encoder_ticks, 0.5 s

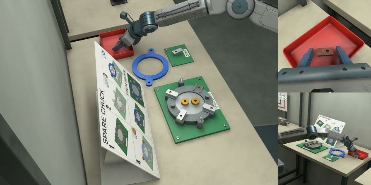R joints 34 70 34 46 -60 30 -144, 852 -328 23, 63 -31 -71, -45 -89 0, 62. Torso joints 481. Base. Camera 781 741 938, 0 -64 -77, -100 8 -6
2433,2849,2436,2576,1363,2388,412,62,481,0,0,2048

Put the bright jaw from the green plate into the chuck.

2499,2718,2400,2791,1309,2195,458,62,481,0,0,2048
